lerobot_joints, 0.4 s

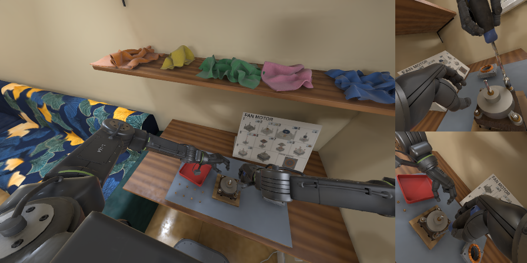R joints 84 42 -110 133 35 -69 90, 404 -67 246, -6 4 -100, 96 27 -5, 20, tips 12 21 104, 21 53 105, 5 56 105, -8 36 47, -18 35 43. L joints 70 37 -115 90 45 12 40, 478 13 151, -1 -51 -86, -53 73 -43, 26, tips 12 -20 104, 20 -59 106, 5 -58 105, -8 -34 55, -18 -33 50. Torso joints 840. Base. Camera 130 27 752, 66 23 -71, 33 -94 0
{"right_j1.pos": 84.2, "right_j2.pos": 41.8, "right_j3.pos": -109.6, "right_j4.pos": 132.7, "right_j5.pos": 34.9, "right_j6.pos": -69.4, "right_j7.pos": 90.1, "right_grip.pos": 25, "right_thumb_x.pos": 12.2, "right_thumb_y.pos": 21.4, "right_thumb_z.pos": 104.3, "right_index_x.pos": 20.5, "right_index_y.pos": 53.1, "right_index_z.pos": 105.0, "right_middle_x.pos": 5.0, "right_middle_y.pos": 55.7, "right_middle_z.pos": 104.7, "right_ring_x.pos": -8.4, "right_ring_y.pos": 36.0, "right_ring_z.pos": 46.5, "right_little_x.pos": -18.2, "right_little_y.pos": 35.1, "right_little_z.pos": 42.8, "left_j1.pos": 69.8, "left_j2.pos": 36.9, "left_j3.pos": -115.5, "left_j4.pos": 90.4, "left_j5.pos": 44.9, "left_j6.pos": 12.0, "left_j7.pos": 39.7, "left_grip.pos": 32, "left_thumb_x.pos": 12.2, "left_thumb_y.pos": -20.2, "left_thumb_z.pos": 104.2, "left_index_x.pos": 19.9, "left_index_y.pos": -58.7, "left_index_z.pos": 105.6, "left_middle_x.pos": 5.3, "left_middle_y.pos": -58.4, "left_middle_z.pos": 105.1, "left_ring_x.pos": -8.5, "left_ring_y.pos": -33.8, "left_ring_z.pos": 55.4, "left_little_x.pos": -18.1, "left_little_y.pos": -33.1, "left_little_z.pos": 50.3, "t1.pos": 840.2, "forward.pos": 0.0, "left.pos": 0.0, "turn_left.pos": 0.0}

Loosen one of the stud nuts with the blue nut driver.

{"right_j1.pos": 95.9, "right_j2.pos": 45.1, "right_j3.pos": -121.4, "right_j4.pos": 125.6, "right_j5.pos": 55.2, "right_j6.pos": -35.1, "right_j7.pos": 42.5, "right_grip.pos": 7, "right_thumb_x.pos": 13.0, "right_thumb_y.pos": 32.3, "right_thumb_z.pos": 101.8, "right_index_x.pos": 19.5, "right_index_y.pos": 48.1, "right_index_z.pos": 103.5, "right_middle_x.pos": 5.7, "right_middle_y.pos": 50.1, "right_middle_z.pos": 102.8, "right_ring_x.pos": -8.9, "right_ring_y.pos": 35.4, "right_ring_z.pos": 47.0, "right_little_x.pos": -17.9, "right_little_y.pos": 35.1, "right_little_z.pos": 42.8, "left_j1.pos": 70.0, "left_j2.pos": 36.7, "left_j3.pos": -115.9, "left_j4.pos": 90.0, "left_j5.pos": 45.3, "left_j6.pos": 12.4, "left_j7.pos": 39.7, "left_grip.pos": 32, "left_thumb_x.pos": 12.3, "left_thumb_y.pos": -20.1, "left_thumb_z.pos": 104.2, "left_index_x.pos": 20.0, "left_index_y.pos": -58.9, "left_index_z.pos": 104.8, "left_middle_x.pos": 5.3, "left_middle_y.pos": -58.6, "left_middle_z.pos": 104.9, "left_ring_x.pos": -8.5, "left_ring_y.pos": -33.8, "left_ring_z.pos": 55.5, "left_little_x.pos": -17.7, "left_little_y.pos": -32.8, "left_little_z.pos": 49.5, "t1.pos": 840.5, "forward.pos": 0.0, "left.pos": 0.1, "turn_left.pos": 0.0}
